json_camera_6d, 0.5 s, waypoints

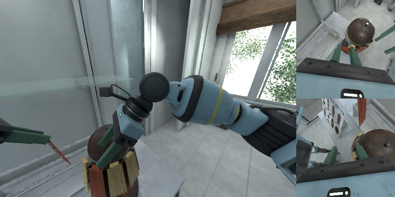R -116 137 256, -62 78 2, -36 -31 88, 55. L -281 100 255, 28 48 83, 91 15 -39, 27. Base. Camera 596, 0 -94 -34
{"right": {"position": [-0.116, 0.137, 0.256], "rotation": [-0.696, -0.534, -0.480, -0.364, -0.314, 0.877], "gripper": 0.055}, "left": {"position": [-0.281, 0.100, 0.255], "rotation": [0.312, -0.865, 0.393, 0.909, 0.152, -0.389], "gripper": 0.027}, "base": [0.000, 0.000, 0.000]}

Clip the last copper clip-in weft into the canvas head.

{"right": {"position": [-0.168, 0.104, 0.231], "rotation": [-0.506, -0.486, -0.713, -0.705, -0.242, 0.666], "gripper": 0.055}, "left": {"position": [-0.233, 0.105, 0.188], "rotation": [0.521, -0.740, 0.427, 0.781, 0.210, -0.588], "gripper": 0.015}, "base": [0.000, 0.000, 0.000]}
